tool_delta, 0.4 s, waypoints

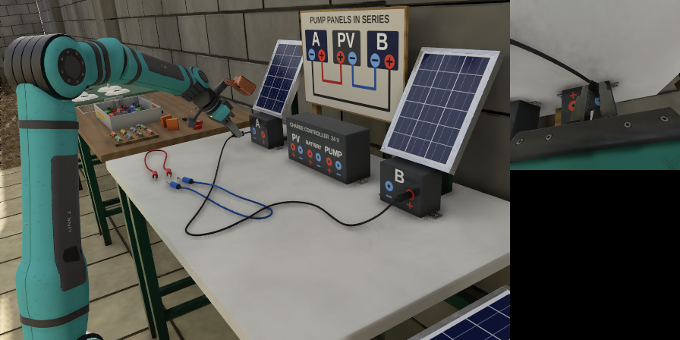R -100 406 1432, 51 81 28, -48 0 88, 14. Camera 459, -3 35 93, 100 10 0

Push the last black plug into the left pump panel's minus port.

R493500506501501500486
